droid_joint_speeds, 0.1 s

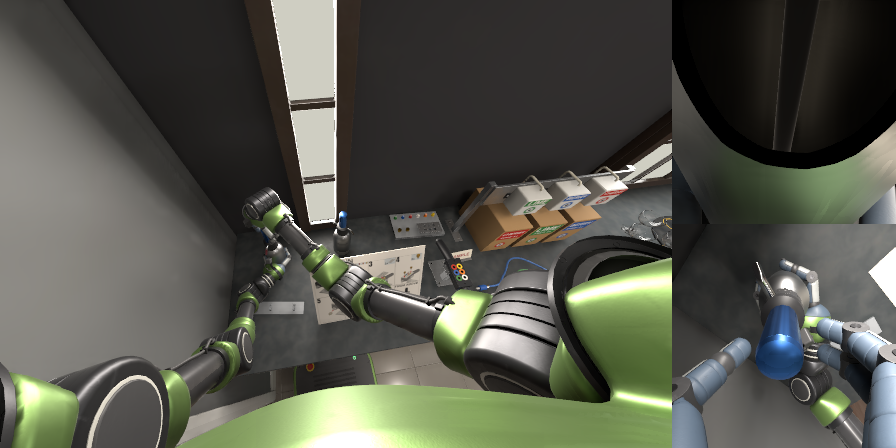R joints -38 30 78 7 -68 170, 570 175 258, 0 0 -100, -67 -74 0, 53, tips 0 -36 146, 12 34 147, -12 34 147. L joints 9 9 38 105 -61 -36, 605 168 50, 96 -16 -22, -16 -99 0, 36, tips 0 28 143, 12 -25 144, -12 -25 144. Torso joints 841. Base. Camera 103 -11 974, 54 -10 -84, -17 -99 0

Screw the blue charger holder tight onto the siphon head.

[0.16, 0.12, -0.20, 0.86, -0.24, -1.35, 0.67, 0.000, 0.011, 0.000, 0.000, -0.010, 0.000, 0.000, -0.010, 0.000, 0.00, 0.00, 0.00, 0.00, 0.00, 0.00, 0.83, 0.000, 0.000, 0.000, 0.000, 0.000, 0.000, 0.000, 0.000, 0.000, 0.000, 0.000, 0.000, 0.00]
